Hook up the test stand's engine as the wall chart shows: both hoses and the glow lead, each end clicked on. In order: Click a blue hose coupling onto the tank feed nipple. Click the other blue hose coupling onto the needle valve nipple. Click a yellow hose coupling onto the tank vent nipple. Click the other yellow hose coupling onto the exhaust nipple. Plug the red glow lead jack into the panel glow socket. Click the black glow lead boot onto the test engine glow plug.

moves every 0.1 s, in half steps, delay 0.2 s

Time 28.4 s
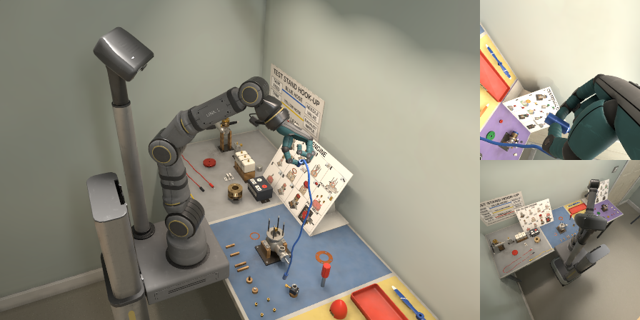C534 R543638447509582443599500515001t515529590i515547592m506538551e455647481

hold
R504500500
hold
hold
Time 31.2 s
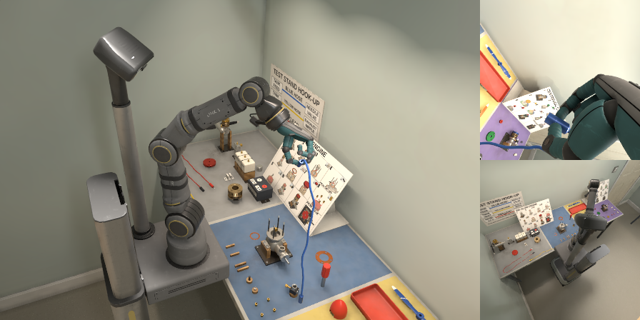C534 R544638447509582443599500515001t515529590i515547592m506538552e456647481

hold
hold
hold
hold
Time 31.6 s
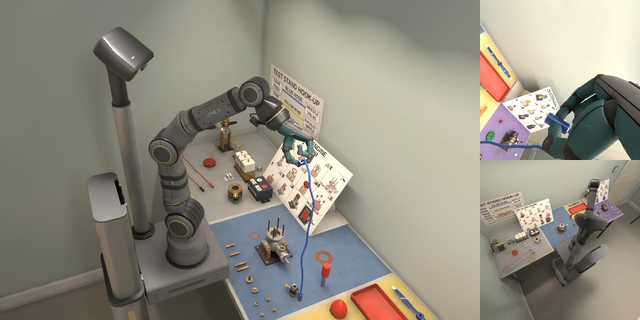C534 R544638447509582443599500515001t515529590i515547592m506538552e456647481

hold
hold
hold
hold
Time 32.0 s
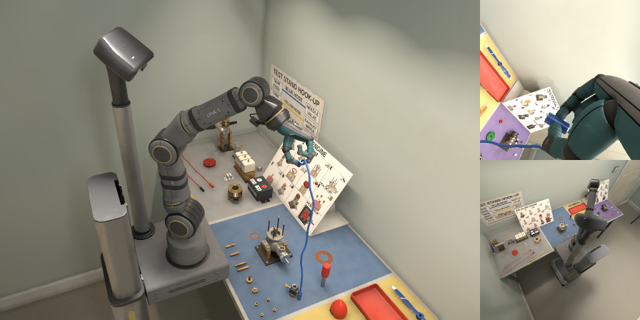C534 R544638447509582443599500515001t515529590i515547592m506538552e456647481

hold
hold
hold
hold
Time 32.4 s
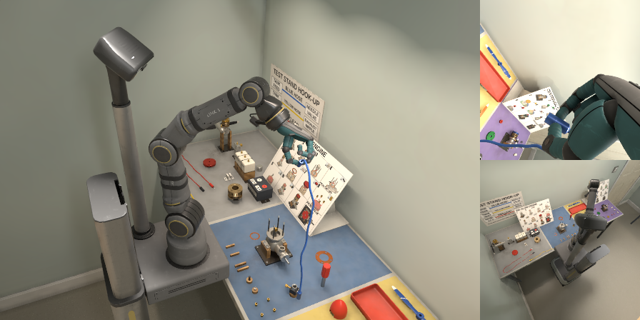C534 R544638447509582443599500515001t515529590i515547592m506538552e456647481

B498505500
B494513500
B489523500
B485533500
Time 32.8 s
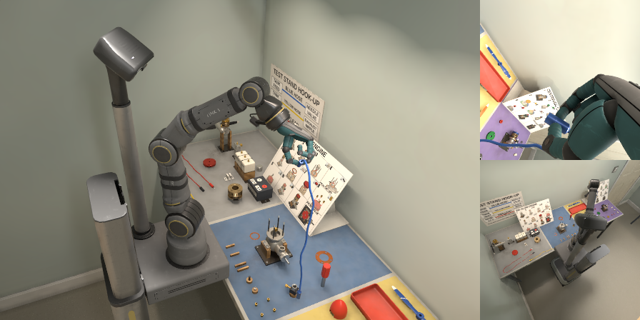C534 R544638447509582444599500515001t515529590i515547592m506538552e455647482

B481543500
B477550500
B475555499
B473559499
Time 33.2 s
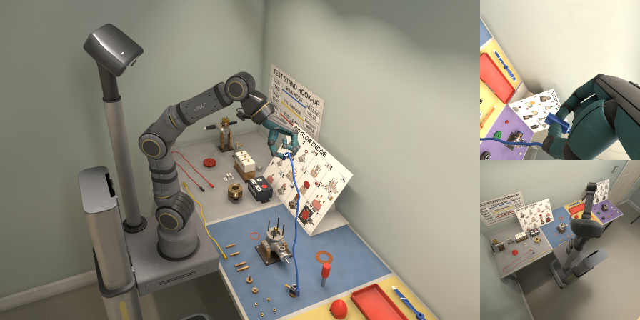C534 R533638456509582444599500515001t515529590i515547592m506538552e444647491

B472562500
R501500502 B471563500
B472561500
B474557500
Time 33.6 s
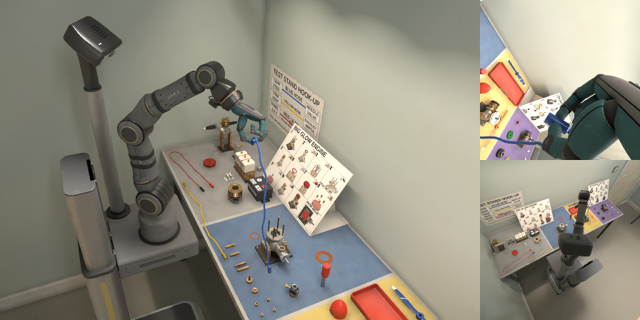C534 R513638474509582443599500515001t515529590i515547592m506538552e424647509

B476552500
B479546499
B483538499
B487529500
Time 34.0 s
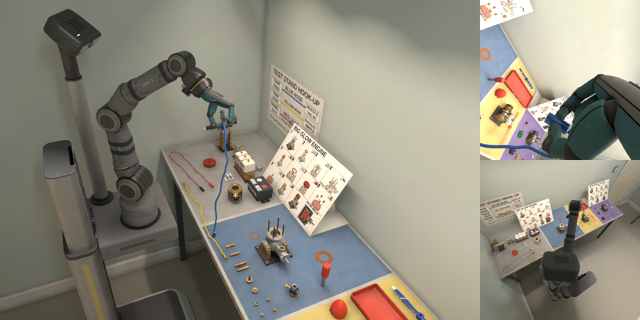C534 R492638493509582443599500515001t515529590i515547592m506538552e404647527

B492519500
B496509500
hold
hold
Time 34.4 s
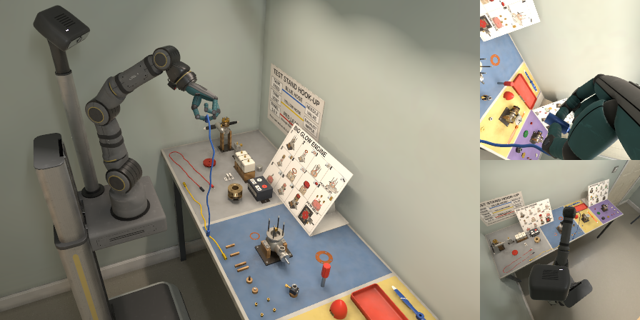C534 R481638502509582443599500515001t515529590i515547592m506538552e394647537

hold
hold
R499500526503496501500
R495502553505494504500
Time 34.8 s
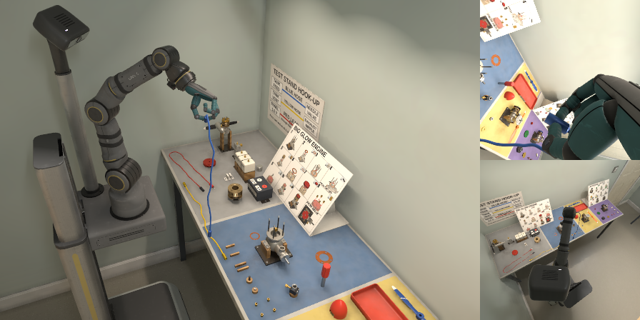C534 R481638502509582443599500515001t515529590i515547592m506538552e393647537

R493502589507488505500
R489502612509486508500
R488504629512484509500
R485504637512482509500t501514493i503486490
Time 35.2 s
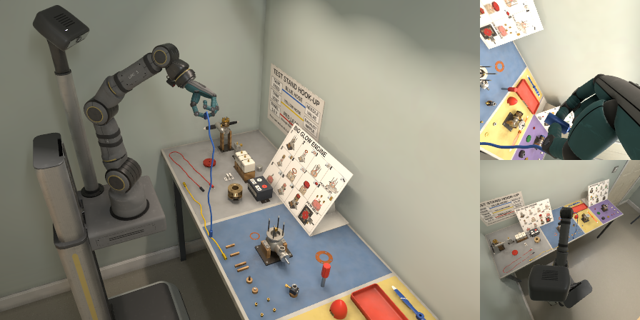C534 R481638509509583445598501518001t515529590i515547592m506538552e392647537

R485506641513482511500t502517491i504484488
R485504641513480511500t502519489i504482485
R485506641513480511500t503521487i505480483
R484506642512480509500t503523485i505478481
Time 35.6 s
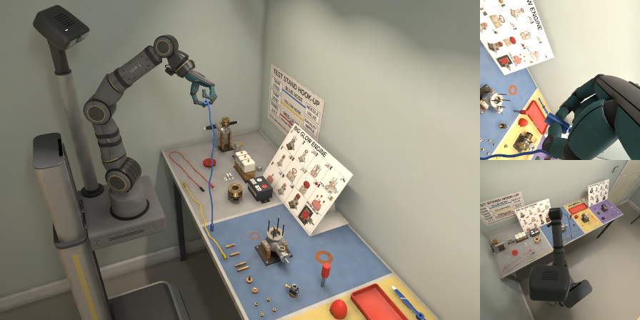C534 R478639531510587451596505528001t515529590i516547592m506538552e391647538

R482510643509478508500t503524484i505478480
R481512642507476508500
R478518641503474505500
R475522638502472503500
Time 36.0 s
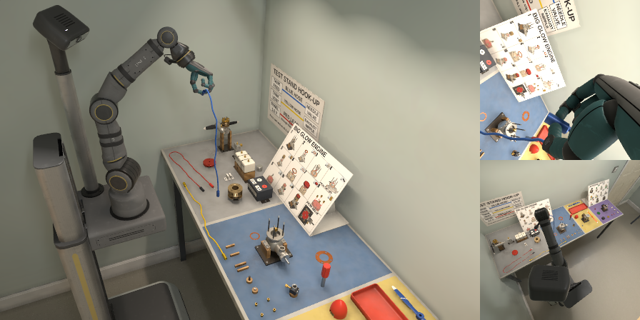C534 R475640555510590458592508539001t515529590i516547592m506538552e395647539

R470526638498468501500
R467530638496466497500
R467532638495464496500
R466534636494462494500
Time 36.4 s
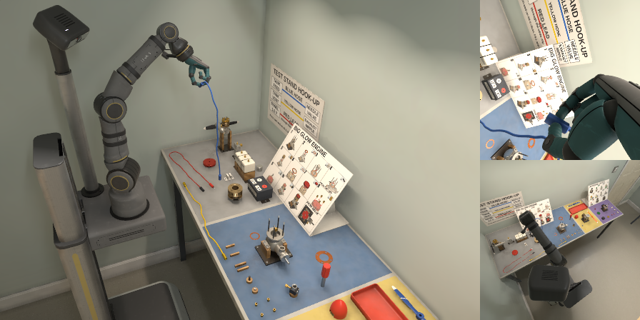C534 R471643578514591460585510552001t515529591i516547592m506538552e400647540

R466534636494462494500
R465538634496464493500
R469546628494468490500
R472558617492474486500
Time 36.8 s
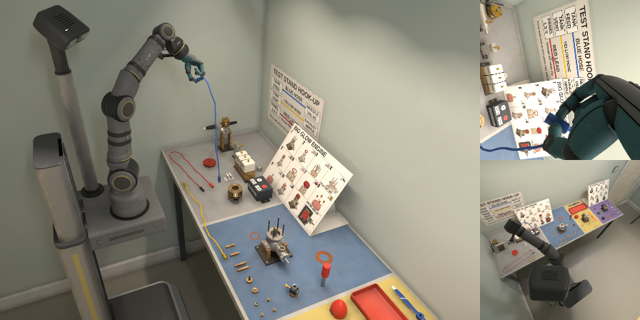C534 R466649600525589461572510568001t515529591i516547592m506538552e407647542

R476574601491480480500
R480588582489488476500e519510526
R484598562487496473500
R491604544487502473500
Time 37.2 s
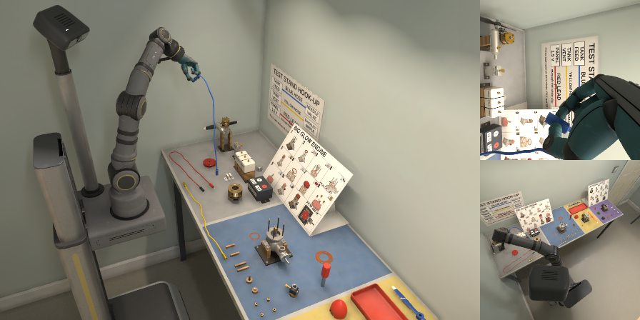C534 R461658620537584461562509578001t514529590i516547592m506538552e415649548

R494606531486506471500t503521487i505480483
R498606522486510471500t503520488i505481484
R503606517486510471500t502517490i504482486
R510604513484510472500t503520488i505481484
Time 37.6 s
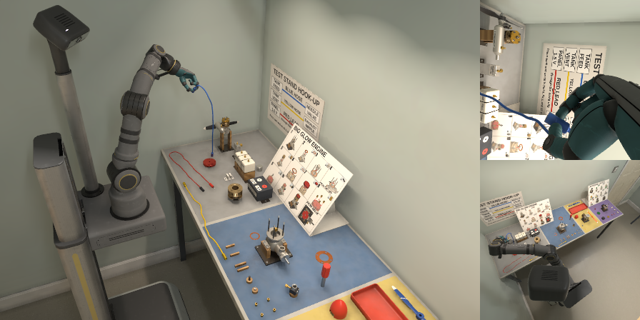C534 R460674629549574455563505578001t514529590i516547592m506538552e417651552

R525602507485506474500t503521487i505480483
R543598499487502477500t504523485i506478481
R563588490489494481500t504524484i506478480
R580580483489490485500e531510498
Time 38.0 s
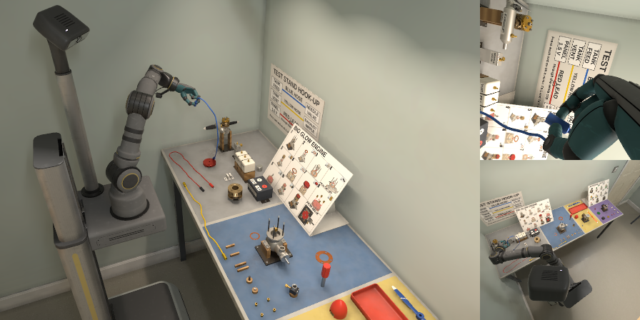C534 R461691632558561446568501574001t514529590i515547592m506538552e420654558

R590572477491488489500t503522485i505479481
R595570477492486491500t503520488i505480484
R595568477494486490500t502516491i504483487m500500499
R594568475494486490500t502513493i503485489
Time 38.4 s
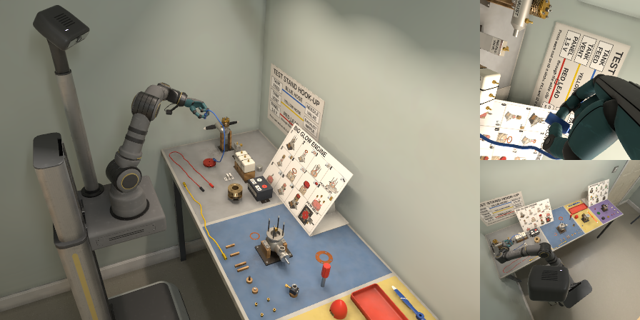C534 R473705630565552445565499576001t514529590i515547592m506538552e425656559

R594568475494486490500t502516491i504483487
R595568474493486488500t503518489i505482485m500500501
R595570477493484488500t503521487i505480483
R594570475493484488500t504523485i506478481
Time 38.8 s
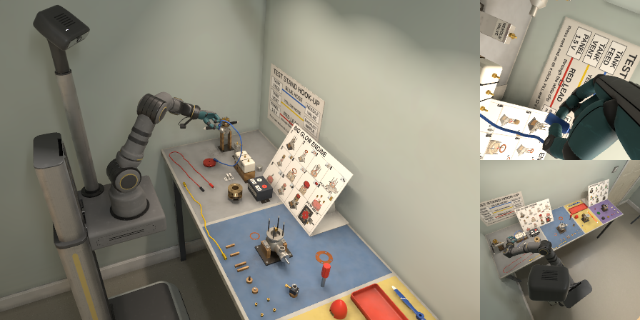C534 R488716626572545448559499581001t514529590i516547592m506538551e430658558

R590566477494486490500t504524484i506478480
R586562477496488489500
R573552482497488490500
R556540485
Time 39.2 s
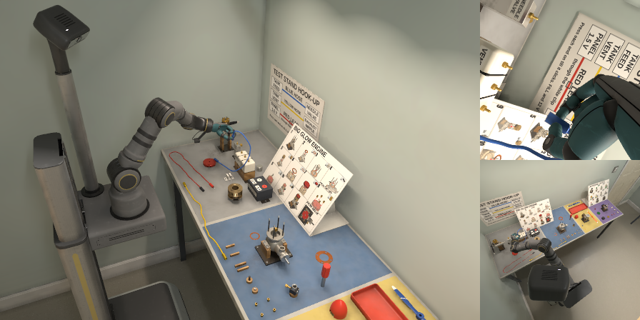C534 R504727623579538452552498585001t514529590i515547592m506538552e437662559

R534524490498494497500
hold
hold
hold
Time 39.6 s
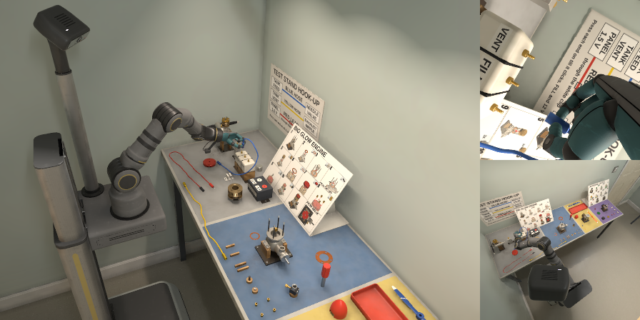C534 R514734620583534456548498588001t514530590i515547592m506538553e442667560

hold
hold
hold
hold
